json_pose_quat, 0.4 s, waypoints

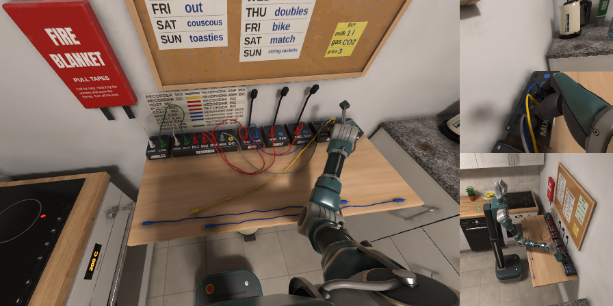R 651 -558 997, 78 0 -63, 0 -100 0, 0, tips 16 36 124, 17 57 126, 6 45 63, -10 43 56, -22 42 51. Base. Head -7 52. Camera 129 -14 1527, 62 -7 -79, -12 -99 0
{"arm": {"position": [0.651, -0.558, 0.997], "rotation": [0.000, -0.901, -0.002, -0.433], "gripper": 0.000, "thumb": [0.016, 0.036, 0.124], "index": [0.017, 0.057, 0.126], "middle": [0.006, 0.045, 0.063], "ring": [-0.010, 0.043, 0.056], "little": [-0.022, 0.042, 0.051]}, "base": [0.000, 0.000, 0.000], "head": [-0.121, 0.900]}

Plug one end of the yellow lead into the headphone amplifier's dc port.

{"arm": {"position": [0.651, -0.558, 0.992], "thumb": [0.019, 0.056, 0.116], "index": [0.019, 0.037, 0.118], "little": [-0.021, 0.041, 0.052]}}
